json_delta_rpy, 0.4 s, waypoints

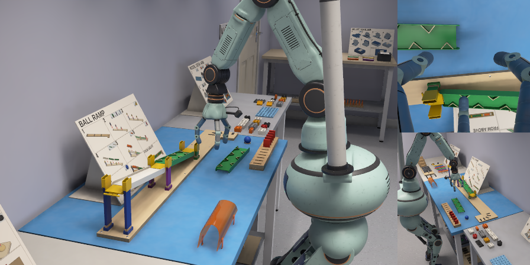R 348 -66 118, -1 9 -100, 54 84 7, 97, tips 0 -57 147, 49 28 147, -49 28 147. Base. Camera -101 1548 679, 29 -91 -30, -95 -30 2

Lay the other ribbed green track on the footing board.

{"arm": {"position": {"x": -60.7, "y": -137.1, "z": -39.3}, "rotation": {"roll": -4.6, "pitch": 0.0, "yaw": -1.4}, "thumb": {"thumb_x": 0.0, "thumb_y": -0.2, "thumb_z": 0.0}, "index": {"index_x": -0.1, "index_y": 0.7, "index_z": 0.0}, "middle": {"middle_x": -0.3, "middle_y": 0.3, "middle_z": 0.0}}, "base": {"forward": 0.1, "left": -0.1, "turn_left": 0.0}}
